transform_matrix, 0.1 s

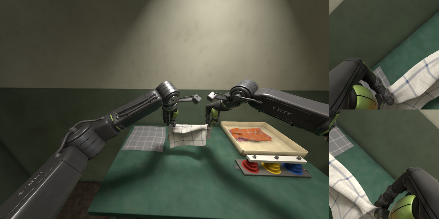R 583 -199 1006, -1 6 -100, 97 23 1, 0, tips 15 34 123, 21 48 125, 7 51 125, -13 47 122, -28 49 109. L 580 -24 997, 0 -2 -100, -99 11 0, 0, tips 10 -53 116, 20 -37 120, 4 -61 125, -13 -47 121, -28 -48 109. Base. Camera 115 2 1306, 90 4 -44, 4 -100 0
right matrix: -0.229 0.973 -0.008 0.583 0.971 0.229 0.065 -0.199 0.065 0.007 -0.998 1.006; gripper: 0.000; thumb: 0.015 0.034 0.123; index: 0.021 0.048 0.125; middle: 0.007 0.051 0.125; ring: -0.013 0.047 0.122; little: -0.028 0.049 0.109
left matrix: -0.106 -0.994 -0.004 0.580 -0.994 0.106 -0.017 -0.024 0.018 0.002 -1.000 0.997; gripper: 0.000; thumb: 0.010 -0.053 0.116; index: 0.020 -0.037 0.120; middle: 0.004 -0.061 0.125; ring: -0.013 -0.047 0.121; little: -0.028 -0.048 0.109
base: 0.000 0.000 0.000

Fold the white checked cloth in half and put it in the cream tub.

right matrix: -0.228 0.974 -0.008 0.583 0.971 0.228 0.065 -0.199 0.065 0.007 -0.998 1.006; thumb: 0.020 0.071 0.105; index: 0.018 0.026 0.113; middle: 0.005 0.040 0.119
left matrix: -0.104 -0.995 -0.004 0.580 -0.994 0.104 -0.019 -0.024 0.019 0.002 -1.000 0.998; thumb: 0.018 -0.069 0.107; index: 0.018 -0.027 0.114; middle: 0.005 -0.052 0.121; little: -0.027 -0.048 0.109
